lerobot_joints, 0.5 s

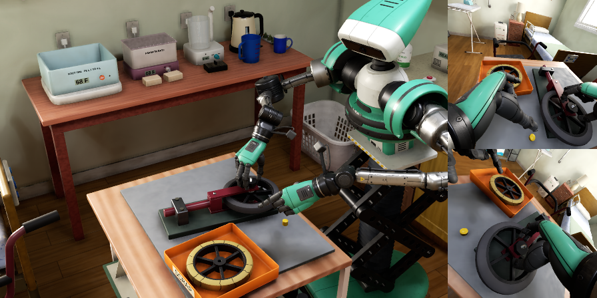R joints 75 26 -72 103 44 -75 47, 521 41 114, 0 1 -100, 90 45 1, 50, tips 15 14 125, 24 79 125, 7 79 125, -10 40 66, -22 40 59. L joints 30 86 -33 124 65 -26 80, 512 222 164, 21 -71 -67, -96 -28 0, 72, tips 15 13 123, 15 -105 124, 7 -44 74, -10 -40 66, -22 -39 60. Torso joints 219. Base. Camera 1032 1345 1053, -26 -82 -50, -95 32 -2
{"right_j1.pos": 75.2, "right_j2.pos": 25.7, "right_j3.pos": -72.2, "right_j4.pos": 103.5, "right_j5.pos": 44.1, "right_j6.pos": -74.6, "right_j7.pos": 47.3, "right_grip.pos": 52, "right_thumb_x.pos": 14.8, "right_thumb_y.pos": 14.0, "right_thumb_z.pos": 124.7, "right_index_x.pos": 24.0, "right_index_y.pos": 79.3, "right_index_z.pos": 125.1, "right_middle_x.pos": 6.6, "right_middle_y.pos": 79.3, "right_middle_z.pos": 125.4, "right_ring_x.pos": -10.2, "right_ring_y.pos": 40.2, "right_ring_z.pos": 65.9, "right_little_x.pos": -21.8, "right_little_y.pos": 39.6, "right_little_z.pos": 58.9, "left_j1.pos": 30.1, "left_j2.pos": 86.1, "left_j3.pos": -32.8, "left_j4.pos": 124.1, "left_j5.pos": 64.6, "left_j6.pos": -25.9, "left_j7.pos": 79.9, "left_grip.pos": 75, "left_thumb_x.pos": 15.4, "left_thumb_y.pos": 12.6, "left_thumb_z.pos": 122.9, "left_index_x.pos": 15.5, "left_index_y.pos": -105.3, "left_index_z.pos": 123.9, "left_middle_x.pos": 6.6, "left_middle_y.pos": -43.7, "left_middle_z.pos": 74.3, "left_ring_x.pos": -9.7, "left_ring_y.pos": -40.1, "left_ring_z.pos": 66.0, "left_little_x.pos": -21.5, "left_little_y.pos": -38.7, "left_little_z.pos": 59.7, "t1.pos": 219.3, "forward.pos": 0.0, "left.pos": 0.0, "turn_left.pos": 0.0}

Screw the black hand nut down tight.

{"right_j1.pos": 75.3, "right_j2.pos": 27.2, "right_j3.pos": -71.5, "right_j4.pos": 102.3, "right_j5.pos": 49.9, "right_j6.pos": -69.7, "right_j7.pos": 36.3, "right_grip.pos": 53, "right_thumb_x.pos": 15.0, "right_thumb_y.pos": 14.0, "right_thumb_z.pos": 124.8, "right_index_x.pos": 24.0, "right_index_y.pos": 79.5, "right_index_z.pos": 125.1, "right_middle_x.pos": 6.8, "right_middle_y.pos": 79.6, "right_middle_z.pos": 125.4, "right_ring_x.pos": -10.3, "right_ring_y.pos": 39.9, "right_ring_z.pos": 66.0, "right_little_x.pos": -20.8, "right_little_y.pos": 38.6, "right_little_z.pos": 59.9, "left_j1.pos": 30.1, "left_j2.pos": 86.1, "left_j3.pos": -32.8, "left_j4.pos": 124.1, "left_j5.pos": 64.6, "left_j6.pos": -25.9, "left_j7.pos": 79.9, "left_grip.pos": 75, "left_thumb_x.pos": 15.5, "left_thumb_y.pos": 12.6, "left_thumb_z.pos": 123.0, "left_index_x.pos": 15.5, "left_index_y.pos": -105.9, "left_index_z.pos": 123.9, "left_middle_x.pos": 6.6, "left_middle_y.pos": -43.7, "left_middle_z.pos": 74.4, "left_ring_x.pos": -9.8, "left_ring_y.pos": -40.2, "left_ring_z.pos": 65.4, "left_little_x.pos": -21.4, "left_little_y.pos": -38.7, "left_little_z.pos": 59.8, "t1.pos": 219.3, "forward.pos": -0.1, "left.pos": -0.1, "turn_left.pos": 0.0}
